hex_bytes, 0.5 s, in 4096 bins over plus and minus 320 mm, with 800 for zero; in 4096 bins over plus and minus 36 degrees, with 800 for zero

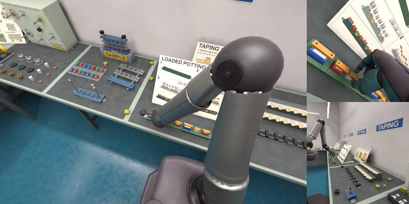R 94 688 335, 20 98 -8, 34 1 94, 8, tips 15 30 124, 16 62 126, 6 44 71, -10 41 63, -21 40 57. Base. Head 20 57. Camera 741, 0 84 55, 100 0 0

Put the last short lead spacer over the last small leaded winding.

7A78017667E683C7ABE007FC7E880080280E7FA80080080D8007FF80C7FE7F980C800800800800800
